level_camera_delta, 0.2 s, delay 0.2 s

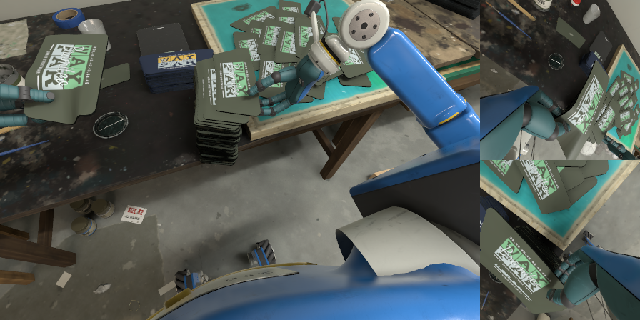R 33 351 364, -96 21 -21, 21 98 4, 24, tips 15 27 125, 21 67 126, 4 66 126. L -266 225 229, 91 24 33, 34 -89 -29, 0, tips 16 -39 124, 22 -51 126, 5 -53 125. Base. Head -19 59. Camera 520, 0 86 51, 100 0 0

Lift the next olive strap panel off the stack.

R492502499500500500499t500500500i500500500m500500500 Lt502487495i499510496m499504498
